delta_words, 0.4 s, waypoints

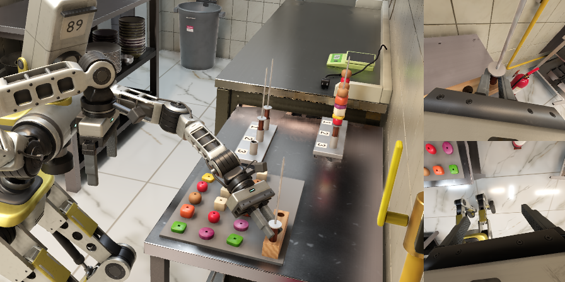R -203 536 902, 0 100 0, -14 0 -99, 110. L 183 737 963, 56 47 -68, -78 0 -63, 17. Base. Camera 812, 2 46 89, 100 -5 0

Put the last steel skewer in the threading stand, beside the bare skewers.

R right 0 L up 12 tipaway 0 close 8 B500500500
